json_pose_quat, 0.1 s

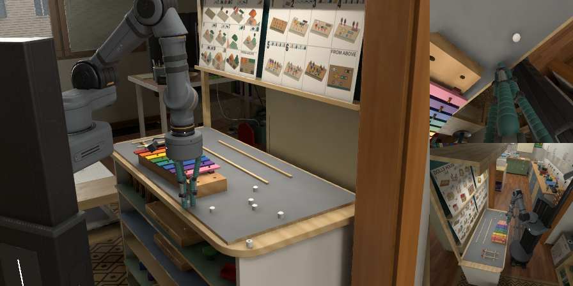R 214 -260 25, 0 0 -100, -57 -82 0, 13. Base. Camera -839 -883 586, 85 43 -31, 44 -90 -4
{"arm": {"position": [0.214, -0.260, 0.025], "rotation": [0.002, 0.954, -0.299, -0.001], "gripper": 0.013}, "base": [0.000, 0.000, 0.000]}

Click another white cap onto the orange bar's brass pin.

{"arm": {"position": [0.214, -0.260, 0.031], "gripper": 0.008}}
